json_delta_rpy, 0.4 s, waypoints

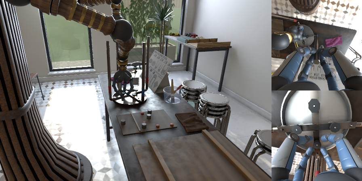R 572 139 69, -1 1 -100, -48 -88 0, 47, tips 0 -33 179, 34 0 179, 0 34 179, -34 0 179. L 571 314 423, 0 0 -100, -82 57 0, 14, tips 0 16 179, 17 0 179, 0 -17 180, -17 0 179. Base. Camera 301 -1199 685, 24 88 -40, 96 -26 1

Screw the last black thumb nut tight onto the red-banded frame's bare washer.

{"right": {"position": {"x": 0.0, "y": 0.0, "z": -0.9}, "rotation": {"roll": -0.1, "pitch": 0.1, "yaw": -5.7}, "grip": 0.07, "thumb": {"thumb_x": 0.0, "thumb_y": 10.3, "thumb_z": 0.1}, "index": {"index_x": -14.0, "index_y": 0.0, "index_z": 0.2}, "middle": {"middle_x": 0.0, "middle_y": -14.0, "middle_z": 0.3}, "ring": {"ring_x": 9.5, "ring_y": 0.0, "ring_z": 0.3}}, "left": {"position": {"x": 0.0, "y": -0.2, "z": 0.3}, "grip": 0.00, "thumb": {"thumb_x": -2.0, "thumb_y": -11.9, "thumb_z": -6.9}, "index": {"index_x": -13.0, "index_y": -0.9, "index_z": -7.0}, "middle": {"middle_x": -1.1, "middle_y": 17.2, "middle_z": -9.9}, "ring": {"ring_x": 18.9, "ring_y": 0.9, "ring_z": -11.0}}, "base": {"forward": -0.1, "left": 0.0, "turn_left": 0.0}}
